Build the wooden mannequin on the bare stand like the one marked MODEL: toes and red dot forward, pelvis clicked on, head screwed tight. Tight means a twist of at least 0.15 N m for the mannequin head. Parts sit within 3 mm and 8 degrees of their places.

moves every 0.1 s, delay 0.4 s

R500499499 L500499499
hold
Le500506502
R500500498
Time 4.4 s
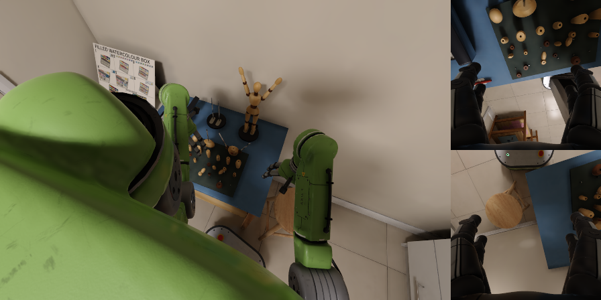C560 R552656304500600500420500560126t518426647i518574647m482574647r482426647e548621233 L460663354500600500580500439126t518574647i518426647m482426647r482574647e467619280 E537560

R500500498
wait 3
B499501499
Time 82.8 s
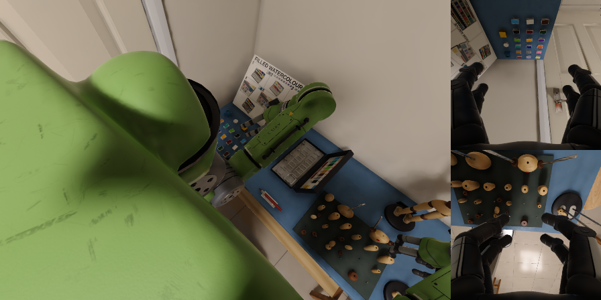C560 R634657248501600499575498434046t519469646i518531646m482531646r482469646e565605213 L531633359462581545424500436124t518570647i518430646m482430647r482570647e496610290 E555560

R499512500e501513500 L499512500e501513500
R499521500e501521500 L499521500e500520500
R499525500e500524500 L499526500e500524500
R499527499e500525500 L499527499e500526500
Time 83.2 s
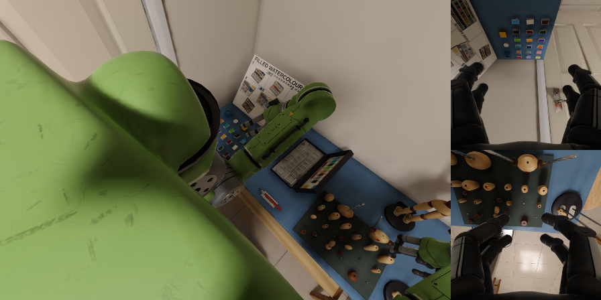C560 R634657248501600499575498434046t519469646i518531646m482531646r482469646e565605214 L531633360462581545424500436124t518570647i518430646m482430647r482570647e495611291 E555560

R499525499e500525500 L499524499e500525500
R499523499e501524500 L499523499e501524500
R499522500e501523501 L499522499e501524501
R499518500e501521501 L499518500e501521501
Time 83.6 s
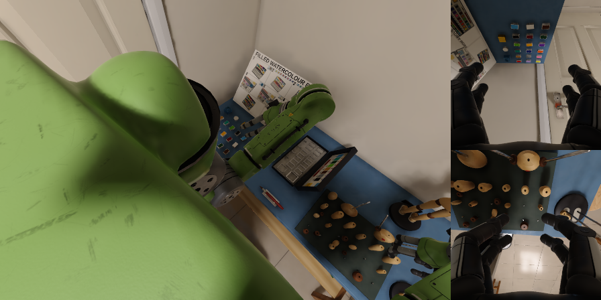C560 R634658248501600499575498434046t519469646i518531646m482531646r482469646e565604214 L531634359462581545424500436124t518570647i518430646m482430647r482570647e495610290 E555560

R499510500e501514501 L499510500e501513501
hold
hold
hold
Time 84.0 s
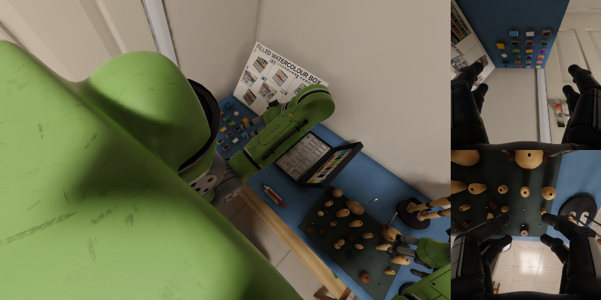C560 R634658248501600499575498434046t519469646i518531646m482531646r482469646e565604214 L531634359462581545423500436124t518570647i518430646m482430647r482570647e495610290 E555560

hold
hold
E492499
E472498
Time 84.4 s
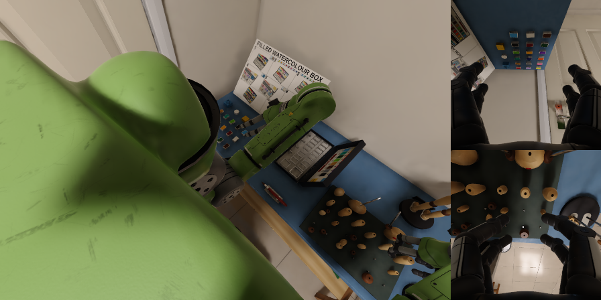C560 R634657248501600499575498434046t519469646i518531646m482531646r482469646e565605214 L531633359462581545423500436124t518570647i518430646m482430647r482570647e495611290 E555560

E443496
E410494
E381493
E357491
E342491
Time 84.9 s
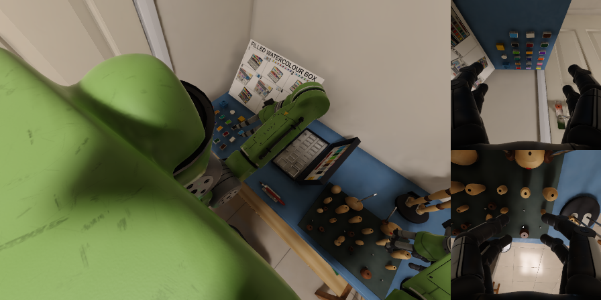C560 R633657256501600499578498438046t519469646i518531646m482531646r482469646e566605217 L524633361460581543427500432124t518570647i518430646m482430647r482570647e492611290 E552559

E336490
E340490
E354491
E377493
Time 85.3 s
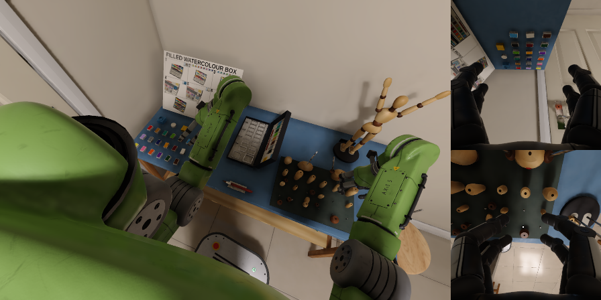C558 R606658315502600500598498482046t519469646i518531646m482531646r482469646e566606250 L461634357445581519468500405124t518570647i518430646m482430647r482570647e466611279 E524558

E406495
E441496
hold
hold
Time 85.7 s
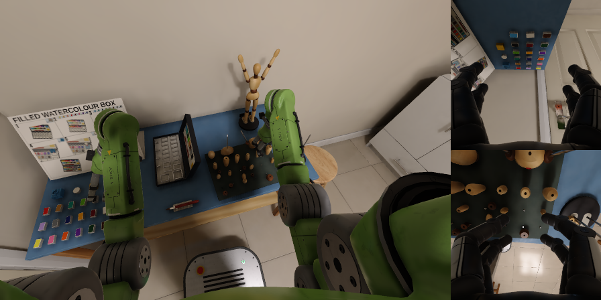C556 R534658362502600501589498546046t519469646i518531646m482531646r482469646e541607286 L393634307445581481532500405124t518570647i518430646m482430647r482570647e444612249 E486555

hold
hold
hold
hold
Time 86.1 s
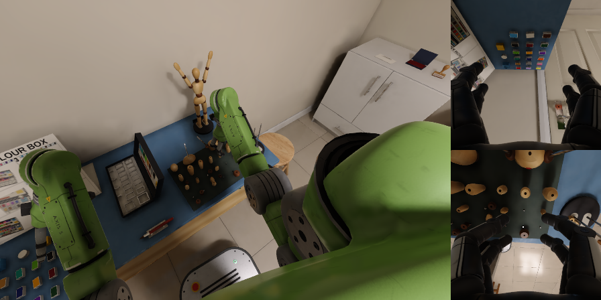C555 R499659366501600501574498567046t519469646i518531646m482531646r482469646e525607295 L377635276451581468555500417124t518570647i518430646m482430647r482570647e442613234 E471554

R502499501500508500500i500499500m500499500r500501500
R503499503500517500500t500506500i500495500m500496500r500505500
R504499506499528500500t500509500
R505500507499536500500t500504500i500495500m500496500r500505500
R507499509499541500500t500504500i500496500m500496500r500505500
R508499508499542500500i500496500m500496500r500504500
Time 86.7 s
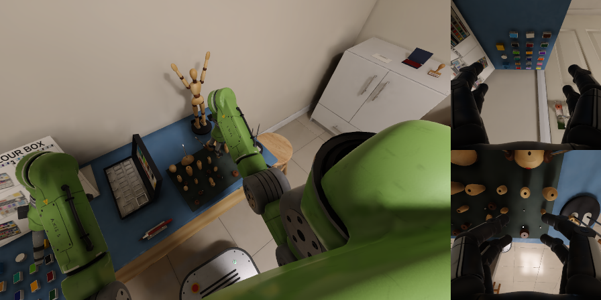C555 R498659367502600501576498565046t519469646i518531646m482531646r482469646e525607295 L377635276452581467556500417124t518570647i518430646m482430647r482570647e442613233 E471554

R508499507498543500500i500496500m500496500r500503500
R509500506498543500500i500498500m500498500r500502500
R509501505499543500500t500504499i500493498m500493498r500507498
R510502502499543501500t500499500i500499500m500500501r500501500
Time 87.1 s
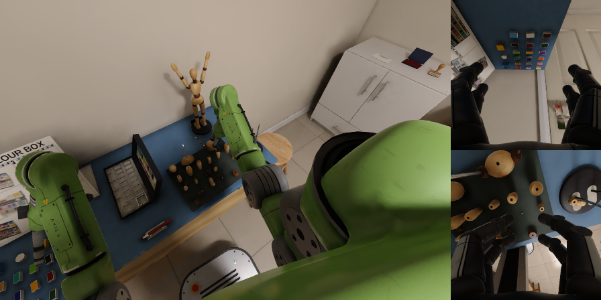C555 R500659370502600499597499523034t519476646i518525646m482526646r482475646e525608299 L377635276452581467556500417124t518570647i518430646m482430647r482570647e442613233 E471554

R510503499499543501500t500503499i500495499m500495499r500505499
R510503497500543501500t500499501i500503501m500501501r500497501
R509504495500543501500
R509505494500543502500i500503501m500502501r500497501
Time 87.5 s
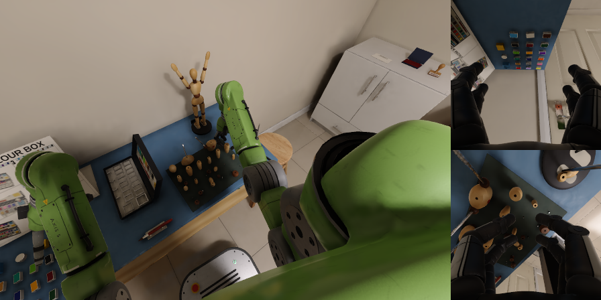C555 R503659373500600496593499462027t519478646i518521646m482522646r482479646e525610303 L377635276452581467556500417124t518570647i518430646m482430647r482570647e442613233 E471554

R508506493499543502500
R508506494499543502500
R508507495500543501500
R508507496500543501500
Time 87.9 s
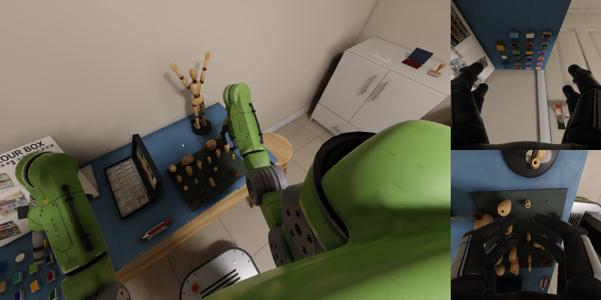C555 R507660372495600497554500416026t519479646i518520646m482520646r482480646e528616301 L377635276452581467556500417124t518570647i518430646m482430647r482570647e442612233 E471554

R508507496500543501500
R508507497501544502500
R507507499501543501500
R507507500501543501500
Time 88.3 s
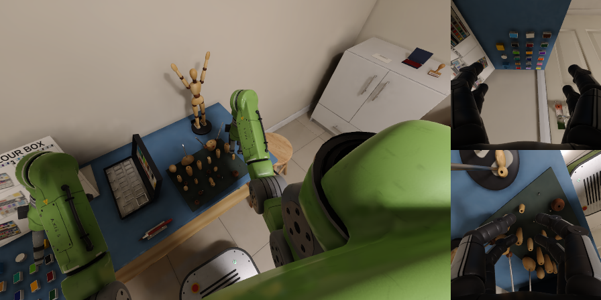C555 R510663370492600500495500400027t519478647i518522647m482521647r482478647e530623298 L377635276452581467556500417124t518570647i518430646m482430647r482570647e442613233 E471554

R507507502501543501500
R507508502501544501500
R507507503501544500500
R506506504500543500500
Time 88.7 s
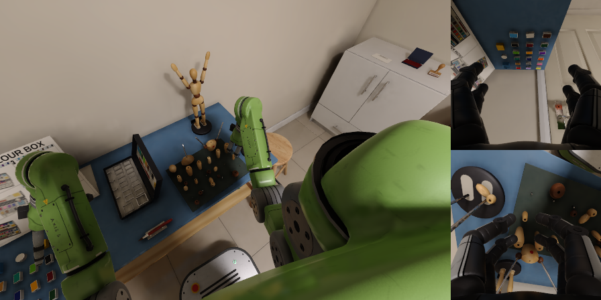C555 R513666370491599507438500422027t519478647i518522647m482522647r482478647e531629294 L377635276452581467556500417124t518570647i518430646m482430647r482570647e441613233 E471554

R506506504500543500500
R506506505500543500500
R506506505500543500500
R505505506500543500500
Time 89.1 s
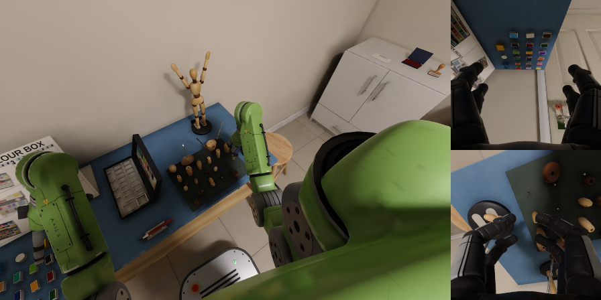C555 R516670371496599512404500472027t519478647i518522647m482522647r482478647e532634292 L377635276452581467556500417124t518570647i518430646m482430647r482570647e441613233 E471554

R505505506500541500500
R504505506500536500500
R503505504500526500500
R502506502501516500500
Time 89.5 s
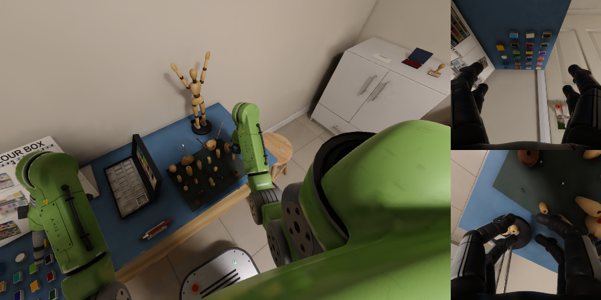C555 R519673373504599511405500533027t519478647i518522647m482522647r482478647e531635295 L377635276452581467556500417124t518570647i518430646m482430647r482570647e442613233 E471554

hold
hold
R500499499500500500500
hold
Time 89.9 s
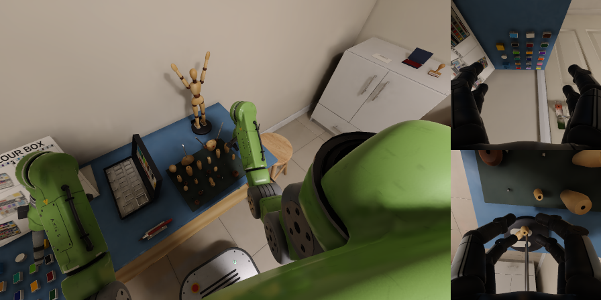C555 R520675376509599508433500574027t519478647i518522647m482522647r482478647e530635299 L377635276452581467556500417124t518570647i518430646m482430647r482570647e442613233 E471554

R501501500m500499500
R507507504t500504499i500494499m500494499r500506499
R512514508500499500500t500501500i500498500m500499500r500501500
R511519507t500503499i500495499m500495499r500505499
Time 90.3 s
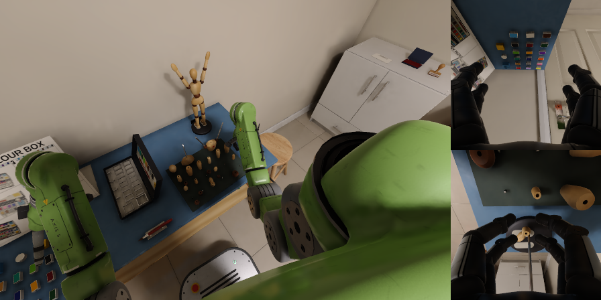C555 R521676376509599508438500578027t519478647i518522647m482522647r482478647e530635299 L377635276452581467556500417124t518570647i518430646m482430647r482570647e442613233 E471554

R506519504t500499500i500501500m500502500r500499500
R503515501
R501509500t500501501i500499501m500499501r500501501
R500504499t500503501i500496501m500496501r500504501
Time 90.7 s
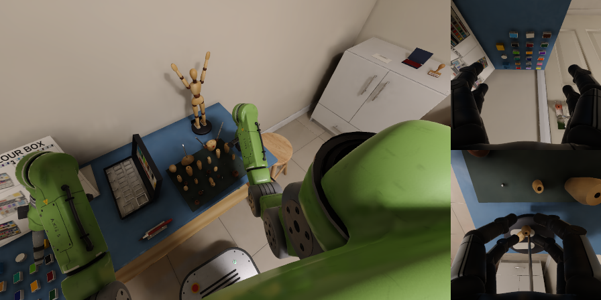C555 R524680378509599507437500578022t519480646i518519646m482519646r482481646e531636300 L377635276452581467556500417124t518570647i518430646m482430647r482570647e442613233 E471554

Rt500504500
Rt500505500i500495500m500494500r500505500
Rt500503499i500496498m500495498r500504498
Rt500505498i500492497m500490496r500509497
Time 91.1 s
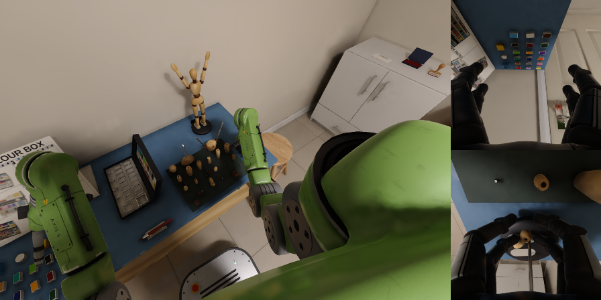C555 R525686379509599507437500578022t519481646i518519647m482519647r482481647e531637300 L377635276452581467556500417124t518570647i518430646m482430647r482570647e442613233 E471554

R500499499t500505497i500491496m500488495r500510495
R500495499t500504498r500510496
R499489498500501500500
R496483495500504500500
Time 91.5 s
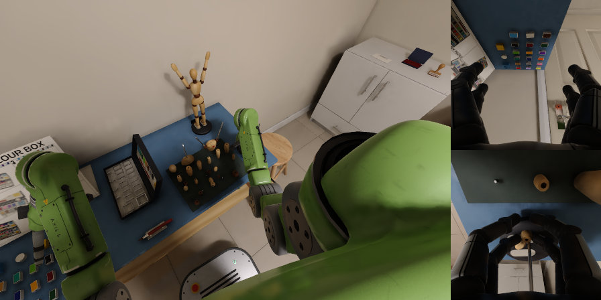C555 R525686379509599508437500578011t519486646i518513646m482516647r482485647e531637299 L377635276452581467556500417124t518570647i518430646m482430647r482570647e442613233 E471554

R491476491500509500500
R489464483500517499500
R490453479499524499500
R493450481499525500500
